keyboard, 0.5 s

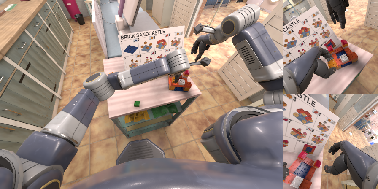R 303 338 478, 0 100 2, 9 -2 100, 49, tips 15 15 124, 24 78 125, 6 79 125, -10 40 66, -21 39 60. L 191 411 369, 24 97 -3, -7 -1 -100, 25, tips 15 -28 124, 23 -68 125, 7 -68 124, -10 -43 56, -22 -42 51. Base. Camera 1388, 0 84 54, 100 0 0

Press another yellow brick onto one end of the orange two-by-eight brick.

L> d9 f27 w14 e1 x15 thumb -1 0 0
